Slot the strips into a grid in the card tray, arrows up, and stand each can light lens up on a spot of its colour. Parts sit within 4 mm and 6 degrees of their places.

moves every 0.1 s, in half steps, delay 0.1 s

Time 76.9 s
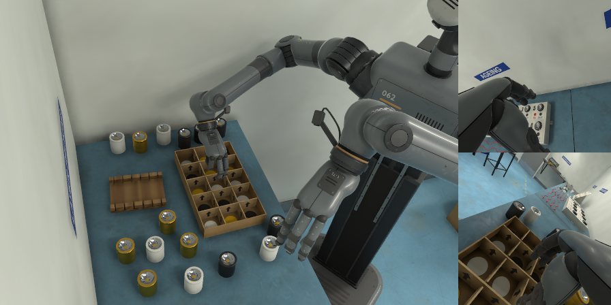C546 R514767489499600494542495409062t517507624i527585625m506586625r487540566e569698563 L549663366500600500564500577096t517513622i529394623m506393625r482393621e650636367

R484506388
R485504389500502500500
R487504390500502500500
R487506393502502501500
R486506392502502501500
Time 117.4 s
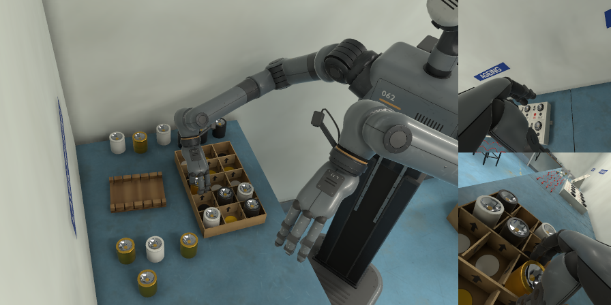C546 R501779486500600500534500406062t517507624i527586625m506586625r487540564e563710550 L549663366501600500564499577096t517513622i529394623m506393625r482393621e650636367

R497456498500502500500r500500502
R485442480500506500500
R470438461500514500500
R456460443500524500500
R446488432500532500500
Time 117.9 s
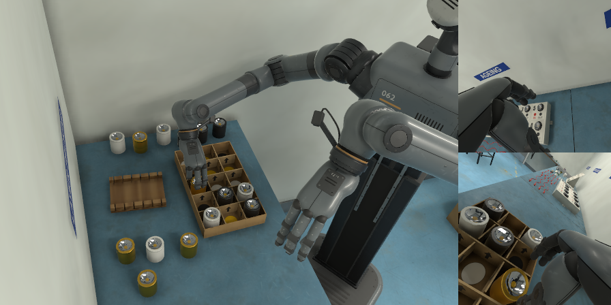C546 R497767480500600500526500404062t517507624i527586625m506586625r487540566e559708549 L549663366500600500564499577096t517513622i529394623m506393625r482393621e650636367

R440502427500536500500
R441504426500536500500
R443506427499536502500
R444508428499536502500
R443508427500538503500
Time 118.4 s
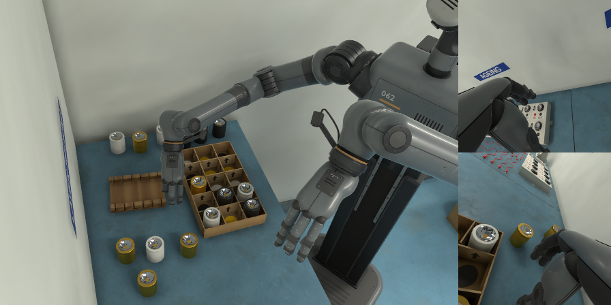C546 R481768461501600500493500400062t517507624i527586625m506586625r487540566e550712534 L549663366501600500564499577096t517513622i529394623m506393625r482393621e650636367

R443506427500536503500
R443506427499536502500
R443508427499536502500
R444508426499536502500
R444508426502536501500
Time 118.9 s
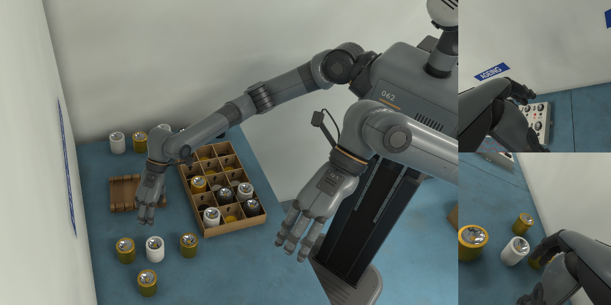C546 R465769441501600500460500408062t517507624i527586625m506586625r487540566e543714513 L549663366501600500564499577096t517513622i529394623m506393625r482393621e650636367

R444508428502534501500
R448508431500530503500
R458506444500520503500
R471504459
R485502480
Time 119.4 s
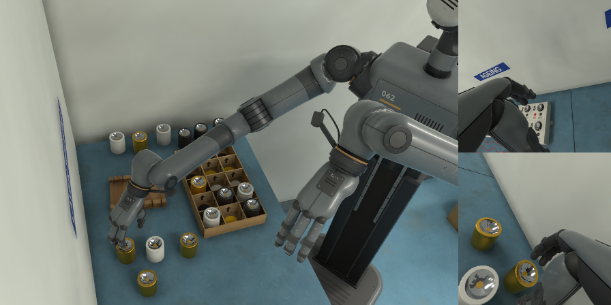C546 R451771424501600500439501421062t517507624i527586625m506586625r487540566e538708490 L549663365501600500564499577096t517513622i529394623m506393625r482393621e650636367

R497502495499502502500
hold
R502500501500500500500
hold
R500504500
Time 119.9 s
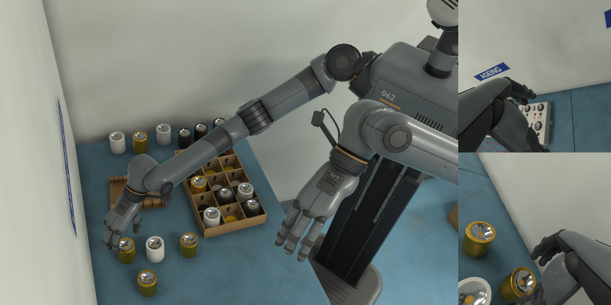C546 R450771422500600500438500422062t517507624i527586625m506586625r487540566e538707489 L549663366501600500564499577096t517513622i529394623m506393625r482393621e650636367

R498520499
R497536498
R498540499
R500536500
R500522500
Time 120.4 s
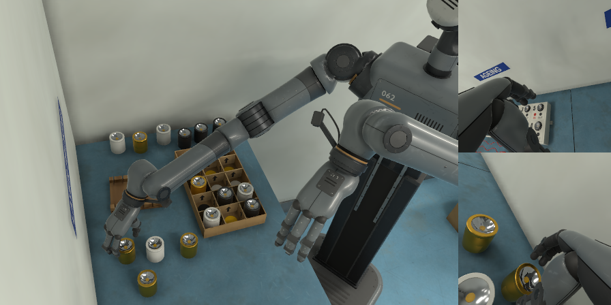C546 R450779422500600500438500422062t517507624i527586625m506586625r487540566e538705483 L549663366501600500564499577096t517513622i529394623m506393625r482393621e650636367

hold
hold
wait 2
Rt500502500i500498500m500497500
Rt500505500i500495500m500495500
Rm500495500
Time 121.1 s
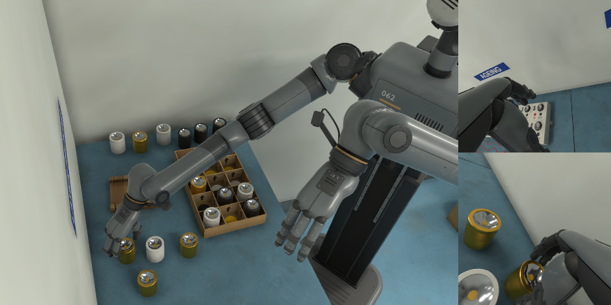C546 R449780422500600500438500422060t517508624i527585625m506585625r487540566e537705481 L549663366501600500564499577096t517513622i529394623m506393625r482393621e650636367

Rt500504500i500495500m500495500
Rt500504500i500495500m500494500
Rt500504500i500495500m500494500
Rt500504500i500495500m500494500
Rt500503500i500498500m500498499
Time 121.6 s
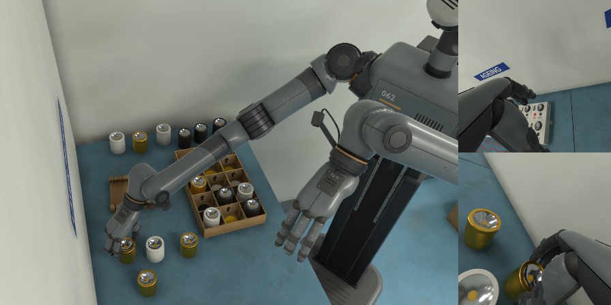C546 R449780422500600500438500422048t517512624i526577625m506577625r487540566e537705481 L549663366501600500564499577096t517513622i529394623m506393625r482393621e650636367

Rt501511499i500496499m500495498r500501498
Rt501519497i499493499m500492497r500500497
R500496500t501521497i499491499m500491498
R500478500t501521496i499489498m500489497r500500497
R500452500r500500497
R500426503
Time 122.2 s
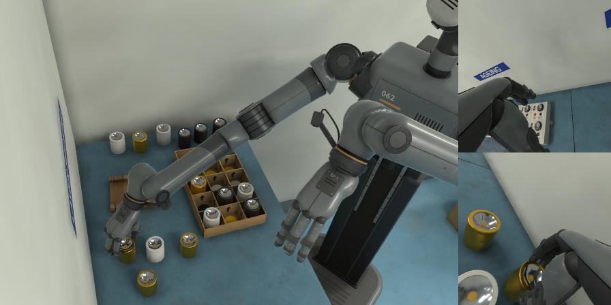C546 R449777422500600500438500422045t516515624i526577625m506577625r487540562e537706485 L549663366501600500564499577096t517513622i529394623m506393625r482393621e650636367

R503406505r500500497
R516408525
R534428547
R551458571t503521497r500501498
R560484585500502500500
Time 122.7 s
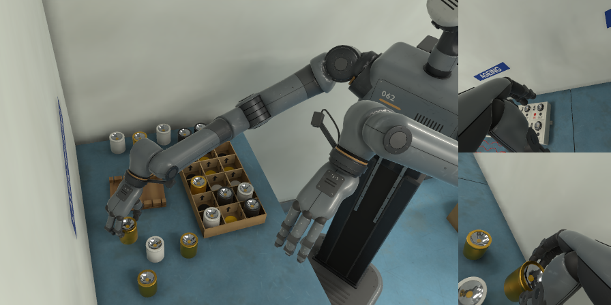C546 R453757427500600500438500421045t516514623i526576624m506576624r487540559e538710500 L549663365501600501564499577096t517513622i529394623m506393625r482393621e650636367

R562500592
R565506592r500501499
R566508590500500497500
R565508589500502497500e558504594
R564508591e563498588
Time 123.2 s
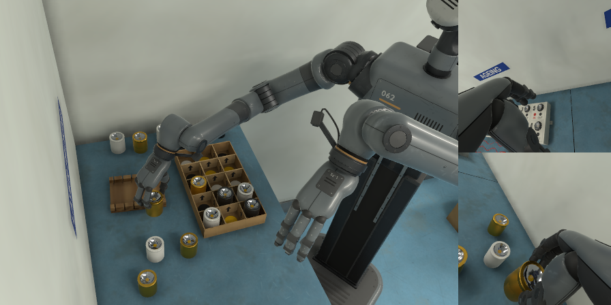C546 R472756453499600500437499422045t517514624i526576624m506576624r487542557e555717533 L549663366501600500564499577096t517513622i529394623m506393625r482393621e650636367

R564508591
R564508591
R564508591501502498500
R564508591
R565508589
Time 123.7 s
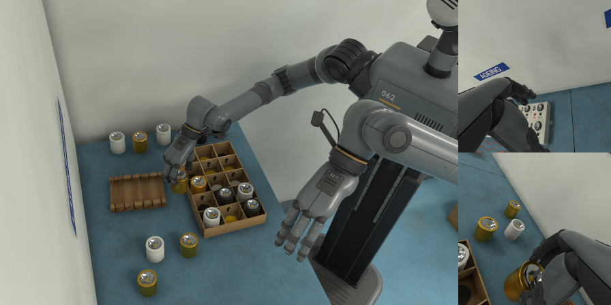C546 R489758477500600500436500423045t517514624i526576624m506576624r487542557e576714553 L549663366501600500564499577096t517513622i529394623m506393625r482393621e650636367

R564508591500502500500
R564508591
R562506587
R558504578
R544504560
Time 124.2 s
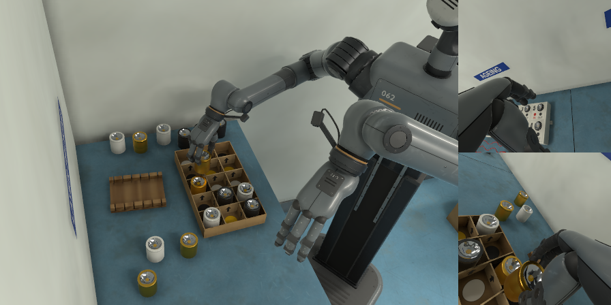C546 R505759498499600500435499424045t517514624i526576624m506576624r487542557e595707564 L549663366501600500564499577096t517513622i529394623m506393625r482393621e650636367

R529504541
R514502521
R505500507501500498500
R500500500
hold
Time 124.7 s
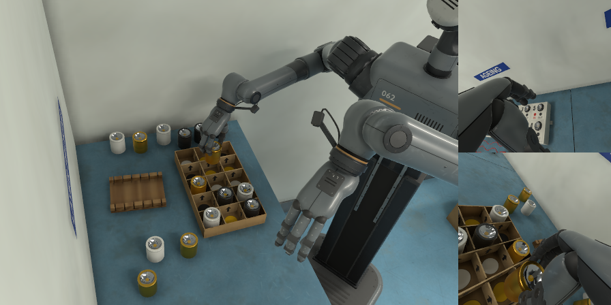C546 R512760508500600500435500424045t517514624i526576624m506576624r487542557e605702567 L549663366501600500564499577096t517513622i529394623m506393625r482393621e650636367

R501504498
R501526496
R501550493
R499570494
R498576496
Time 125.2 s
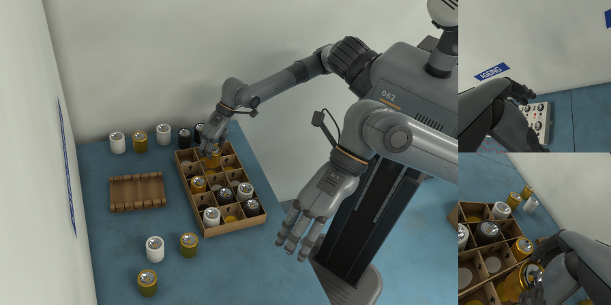C546 R512768507500600500435500424045t517514624i526576624m506576624r487542557e604705565 L549663366500600500564499577096t517513622i529394623m506393625r482393621e650636367

R500560500
R503540500
R503518500
R500504500
hold
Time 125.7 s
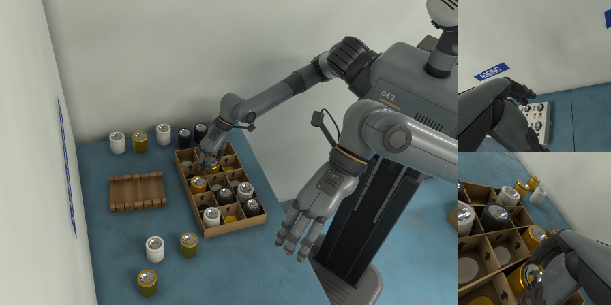C546 R512779507500600500435500424045t517514624i526576624m506576624r487542557e603709563 L549663366500600500564499577096t517513622i529394623m506393625r482393621e650636367

hold
Rt502516498i499493499m500492499r500501500
Rt500506500i500497500m500497500
Rt500499500i500501500m500501500r500499500
Rt500499500i500501500m500501500r500499500
Rt500499500i500502500m500502500
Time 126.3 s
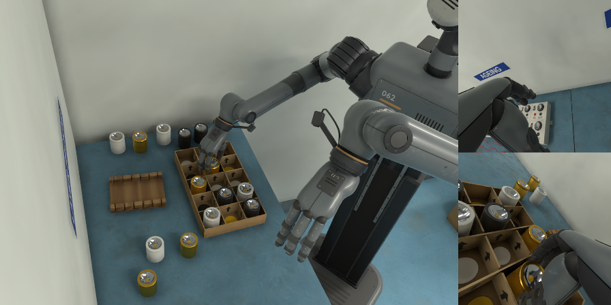C546 R511779507500600500435500424048t516513624i526578625m506577625r487542557e603709563 L549663366500600500564499577096t517513622i529394623m506393625r482393621e650636367

Rt500498500i500502500m500502500
Rt500495500i501506500m500507500r500500502
Rt500494500i501507500m500508500r500499505
Rt500496500m500506500r500498506
Rt500499500r500499506
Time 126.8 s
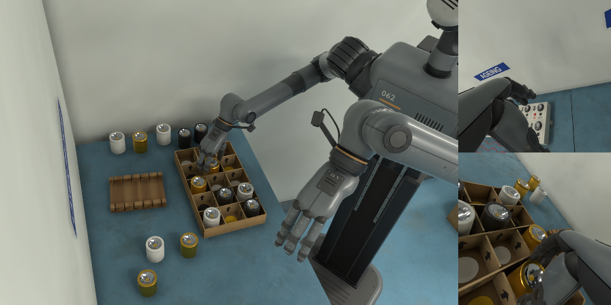C546 R512780507500600500435500424062t516507624i527585625m506586625r487540561e603709563 L549663366501600500564499577096t517513622i529394623m506393625r482393621e650636367

R500496500r500500505
R500480500
R498460499r500500502
R488440486500504500500e496498502
R475430470500508500500
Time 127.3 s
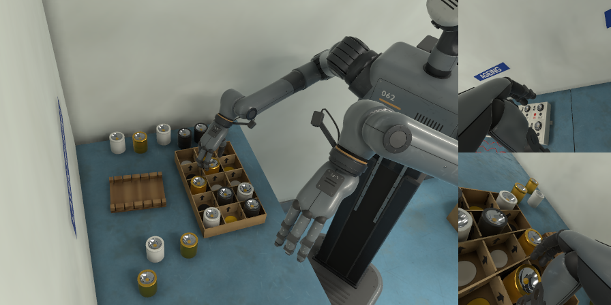C546 R511772506500600500434500424062t516507624i527586625m506586625r487540566e603707563 L549663366501600500564499577096t517513622i529394623m506393625r482393621e650636367

R458444449500514500500
R445464431500520500500
R435478421500524500500
R435484421500524500500
R436484419500524500500
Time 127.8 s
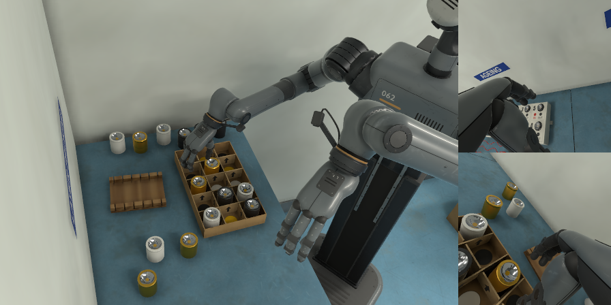C546 R498762490500600500423500436062t516507624i527586625m506586625r487540566e592716556 L549663366501600500564499577096t517513622i529394623m506393625r482393621e650636367

R438484421500524500500
R438486421499524502500
R438486421499526502500
R438486421500526500500
R438484421502524501500
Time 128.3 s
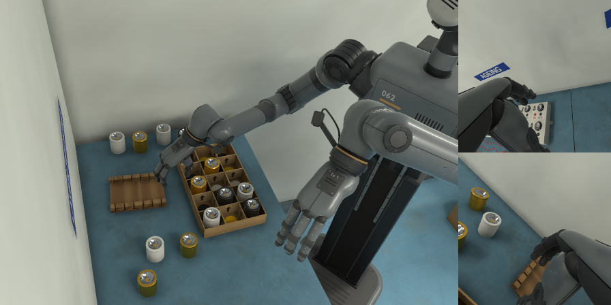C546 R480758469501600500410501456062t516507624i527586625m506586625r487540566e573725536 L549663366500600500564500577096t517513622i529394623m506393625r482393621e650636367

R438484421500524503500
R438484421499524502500
R441486426500520500500
R446488432500516500500
R460492448499510502500
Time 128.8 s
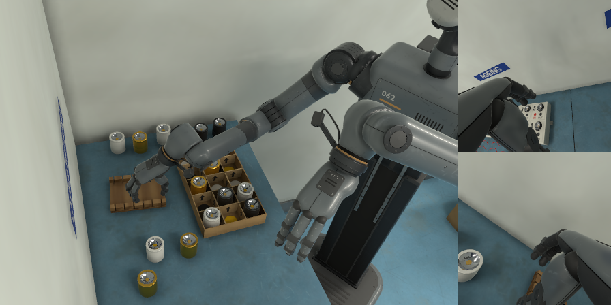C546 R462754446501600500403501477062t516507624i527586625m506586625r487540566e553724508 L549663366500600500564499577096t517513622i529394623m506393625r482393621e650636367

R473494463499506502500
R488496483
hold
R502500501
hold
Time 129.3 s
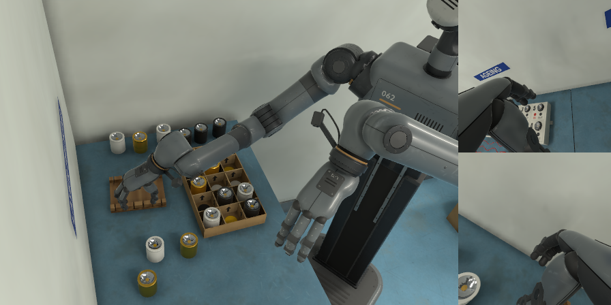C546 R458753441500600500402500480062t516507624i527586625m506586625r487540566e550722503 L549663366501600500564499577096t517513622i529394623m506393625r482393621e650636367

B500500499
B500500490
B500500474
R499500504 L498500503 B500500456
R497502508500500500500 B500500442
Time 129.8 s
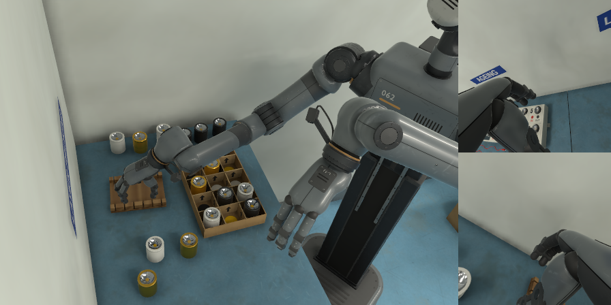C546 R457753450500600500401500485062t516507624i527586625m506586625r487540566e551722506 L544663370500600501567499574096t517513622i529394623m506393625r482393621e646636367

R495502509 L494498508 B500500434
L497498508 B500500433
B500500437
B500500447
B500500461
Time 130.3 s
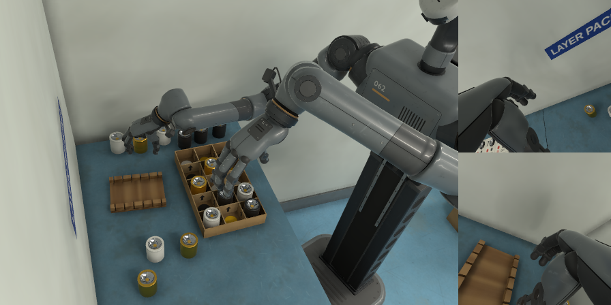C546 R454754498500600500400500508062t516507624i527586625m506586625r487540566e559722529 L520663400501600500583499556096t517513622i529394623m506393625r482393621e619636371

R501498496 L504500495 B500500479
L502500494 B503500490
R501498493 L502500491 B514500487
L499502494 B528499472
R494506498 B539499460
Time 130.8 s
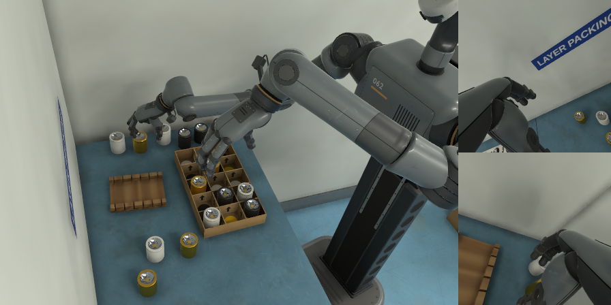C546 R453752513499600500402499518062t516507624i527586625m506586625r487540566e560722536 L510662409500600500588500548096t517513622i529394623m506393625r482393621e602636373

R488512503 B541498458
B535499465
B520499480
R514488498 L520488500
hold
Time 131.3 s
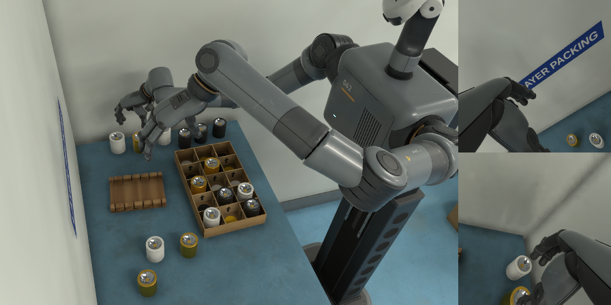C546 R440755527501600500404501528062t516507624i527586625m506586625r487540566e554722538 L484665417502600500592498538096t517513622i529394623m506393625r482393621e578636371

hold
hold
hold
R481514498
hold
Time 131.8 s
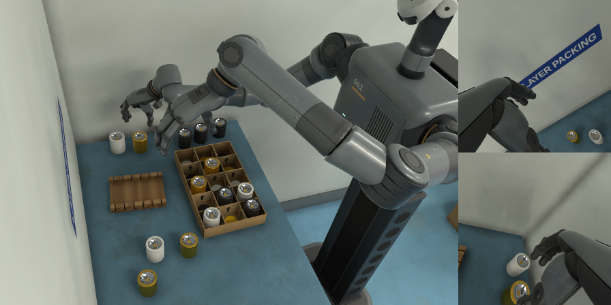C546 R445752527499600500404500528062t516507624i527586625m506586625r487540566e554722538 L491662418500600500592500539096t517513622i529394623m506393625r482393621e579636371

hold
L513494500
hold
R497500508 L508496503
R474514510
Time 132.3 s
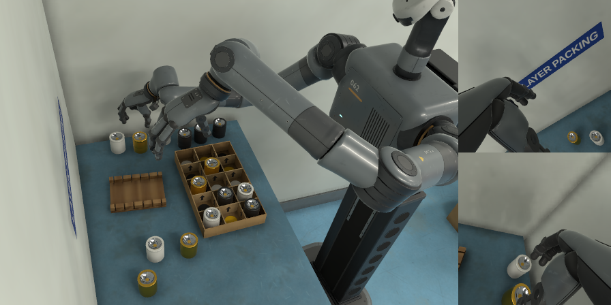C546 R444753527500600500404500528062t516507624i527586625m506586625r487540566e553721538 L490663417500600500592500539096t517513622i529394623m506393625r482393621e579636371

R453528514500502500500 L490506497
R440536521
R439542526500502500500
R446548526500502503500
R461548520500502503500
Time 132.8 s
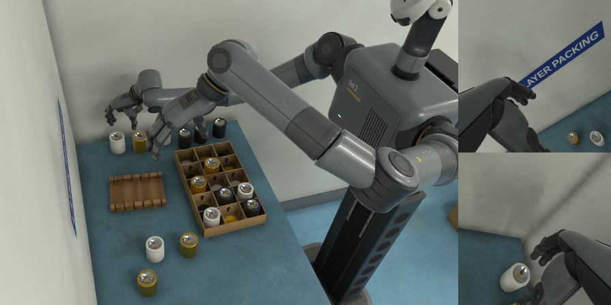C546 R429763532500600500404500530062t516507624i527586625m506586625r487540566e542714532 L489663417501600500592499539096t517513622i529394623m506393625r482393621e579636371

R479542511
R490530503
hold
hold
hold
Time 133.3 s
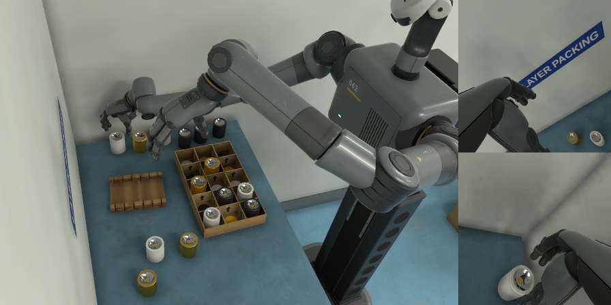C546 R426770534500600500405500530062t516507624i527586625m506586625r487540566e539711529 L489663417501600500592499539096t517513622i529394623m506393625r482393621e579636371

R502500501500502500500
hold
hold
R493520499
R488542499
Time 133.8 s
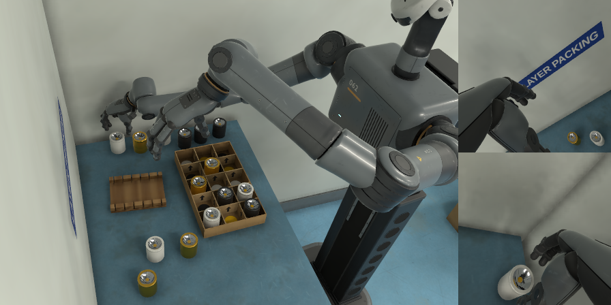C546 R425771534500600500405500531062t516507624i527586625m506586625r487540566e538710528 L489663417501600500592499539096t517513622i529394623m506393625r482393621e579636371

R492548497
R495542496
R498524499
hold
hold
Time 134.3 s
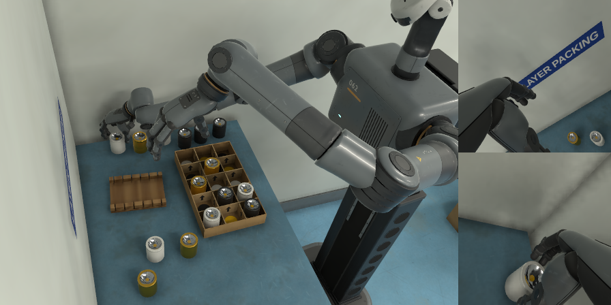C546 R424780534500600500405500531062t516507624i527586625m506586625r487540566e533706522 L489663417501600500592499539096t517513622i529394623m506393625r482393621e579636371

hold
Rt500502500i500497500m500497500 L500500500
Rt500505500i499495500m500495500
Ri499495500m500495500
Rt500504500i500495500m500495500
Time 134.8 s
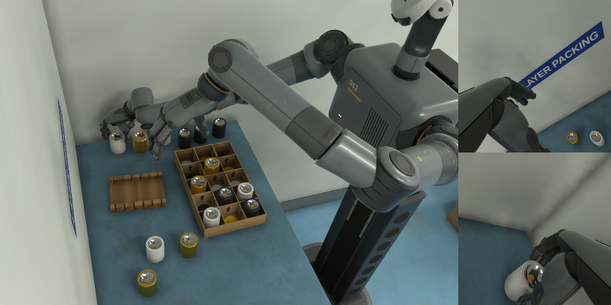C546 R424780534500600500405500531054t516511624i527582625m506582625r487540566e533706522 L489663417501600500592499539096t517513622i529394623m506393625r482393621e579636371

Rt500504500i500495500m500495500
Rt500504500i500495500m500494500
Rt500504500i500495500m500494500
Rt500503500i500499500m500498499
Rt501511499i500496500m500496499r500500498
Rt501519497i500493499m500493497r500500497
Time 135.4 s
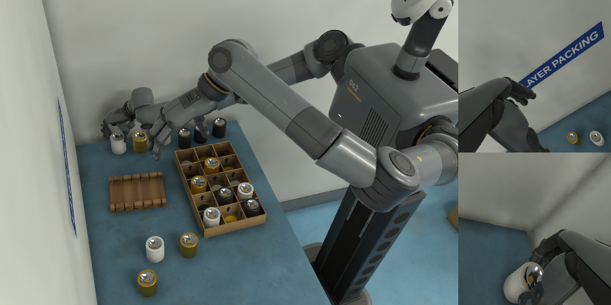C546 R424780534500600500405500531047t517513624i526577625m506577625r487540566e533706522 L489663417501600500592499539096t517513622i529394623m506393625r482393621e579636371

R500496500t502520497i499491499m500491498
R500478500t502521496i499489498m500488497r500500497
R500454500r500500497
R500426500
R506406499r500500497
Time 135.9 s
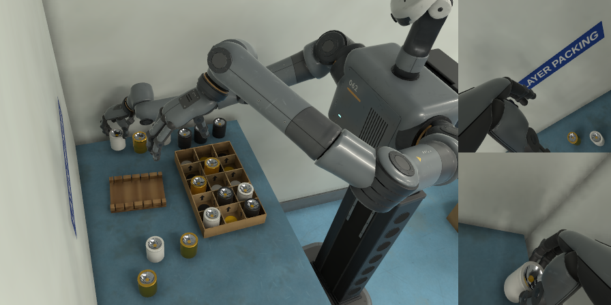C546 R424773534500600500405500531045t517515623i526576625m506577625r487540562e535708525 L488663417501600500592499539096t517513622i529394623m506393625r482393621e579636371

R525404494
R550418485
R578450475500502500500r500501498
R596480469500504500500
R604498467498504499500e583552524
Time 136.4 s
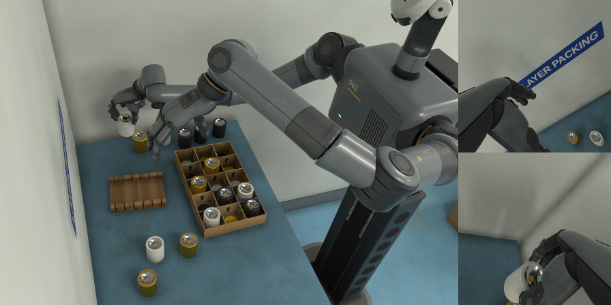C546 R439754529499600500405499532045t517515623i526576625m506577625r487541558e551721536 L489663417501600500592499539096t517513622i529394623m506393625r482393621e579636371

R606504466498504499500r500501499
R605508463500504497500
R604510465500504497500
R605510463
R605508463501504498500
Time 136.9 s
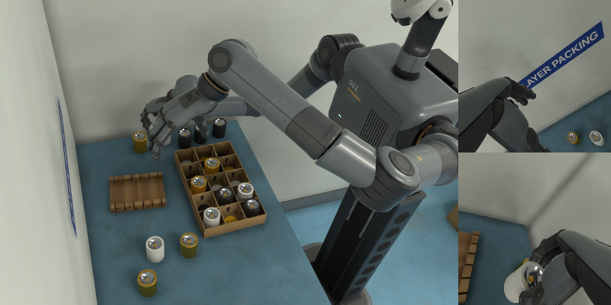C546 R468755520499600500406499535045t517515623i526576625m506577625r487542557e574731539 L489663417501600500592499539096t517513622i529394623m506393625r482393621e579636371

R605508463
R605508463498504499500e584512503
R604508465498504499500
R604508465
R605508463500504497500
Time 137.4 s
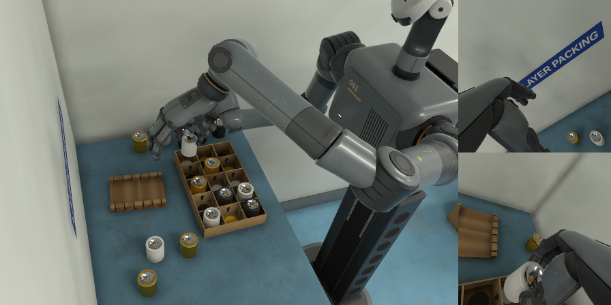C546 R496757511498600500408498538045t517515623i526576625m506577625r487542557e598734539 L489663417501600500592499539096t517513622i529394623m506393625r482393621e579636371

R604508462
R604508462498504499500
R604510462e583478507
R598508465501502498500
R593508469501502498500
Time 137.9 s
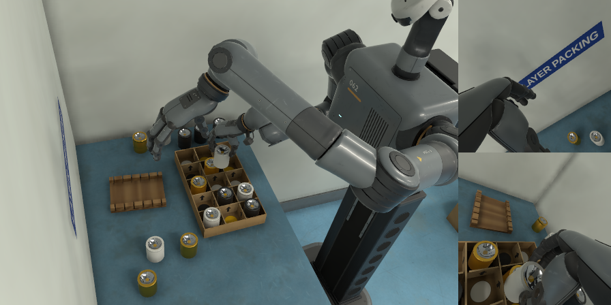C546 R524758501499600500409499542045t517515623i526576625m506577625r487542557e620729539 L489663417501600500592499539096t517513622i529394623m506393625r482393621e579636371

R574506474
R550504481
R523502490
hold
hold
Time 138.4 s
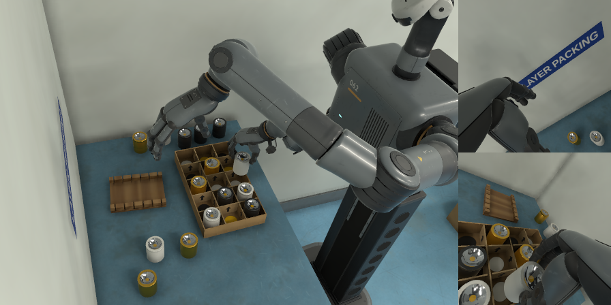C546 R535759497499600500409499542045t517515623i526576625m506577625r487542557e629725540 L489663417501600500592499539096t517513622i529394623m506393625r482393621e579636371

R500500500
R501502498
R498516499
R494534498
R491552498
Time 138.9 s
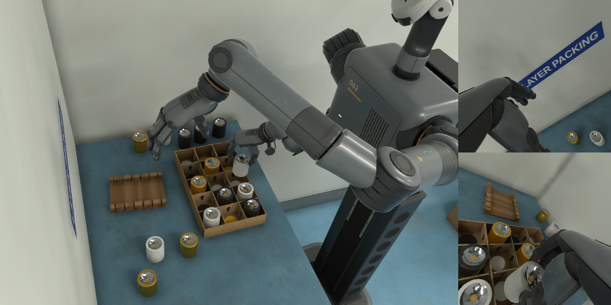C546 R535763497499600500409499542045t517515623i526576625m506577625r487542557e629725540 L489663417501600500592499539096t517513622i529394623m506393625r482393621e579636371

R492566497e492502507
R497564498
R500552500
R502538501
R500524500
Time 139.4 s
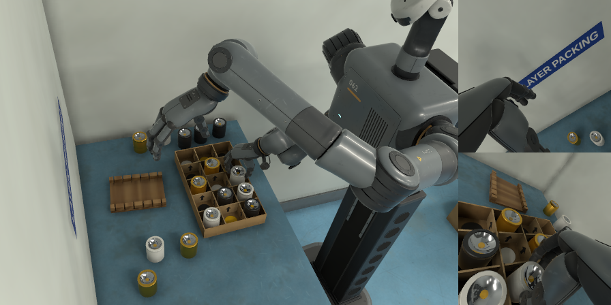C546 R534778497499600500409499542045t517515623i526576625m506577625r487542557e628726541 L489663417501600500592499539096t517513622i529394623m506393625r482393621e579636371

R500512500
hold
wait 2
Rt501511499i500495499m500495499
Rt500501500i500501500m500500501
Rt500499500m500501500
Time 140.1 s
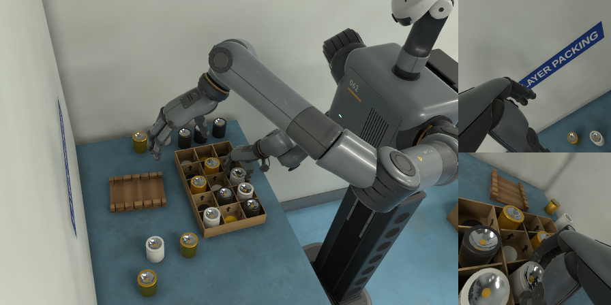C546 R534779497499600500409499542046t516514623i526576624m506577625r487542557e628726541 L489663417501600500592499539096t517513622i529394623m506393625r482393621e579636371

Rt500499500i500502500m500502500
Rt500498500i500502500m500502499
Rt500498500i500503500m500503500
Rt501493500i501507500m500507500r500499503
Rt501495500r500499505
Rt501497500r500499505
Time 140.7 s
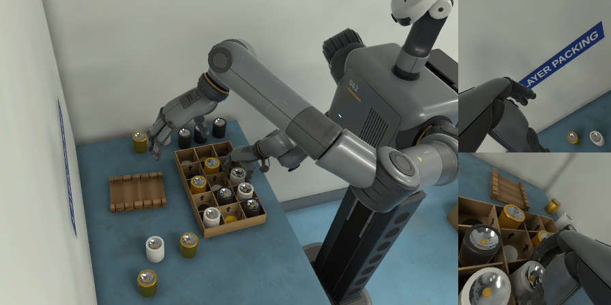C546 R534780497499600500409499542058t516509623i527583625m506583625r487541559e628726541 L489663417501600500592499539096t517513622i529394623m506393625r482393621e579636371

Ri500502500r500499506
R500488500
R500468500r500500504
R497452513
R493442538500502500500
